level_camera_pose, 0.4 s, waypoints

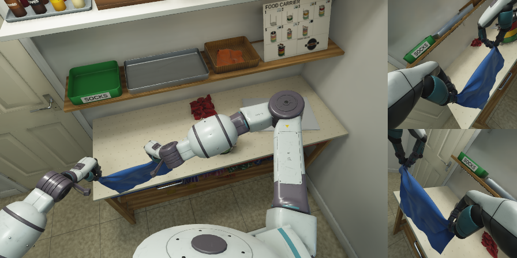R -205 959 509, -6 99 11, -67 -12 73, 0, tips 23 51 151, 30 70 154, 6 71 154. L -461 932 412, -3 100 9, -11 8 -99, 0, tips 21 -49 155, 30 -66 156, 5 -62 155. Base. Camera 2036, -2 81 58, 100 2 0
R449740377494599511433488573000t500500500i500500500m500500500 L385733353497600509489508401000t500500500i500500500m500500500 B500500500

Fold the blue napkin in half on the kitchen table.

R440742389488598514430482569000t502519492i499486494m500493497 L379734357497599510497510401000t503468487i499520491m501509495
